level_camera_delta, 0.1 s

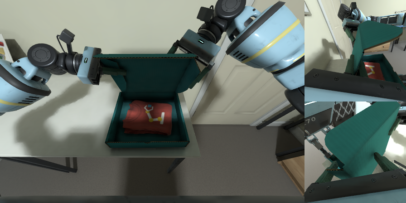R 83 193 290, -60 67 -43, -73 -24 64, 110. L -100 190 311, 98 20 9, 0 38 -93, 9. Base. Head 0 49. Camera 423, 0 75 66, 100 0 0

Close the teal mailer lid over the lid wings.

R502499502500500500499 L500500500500500500496
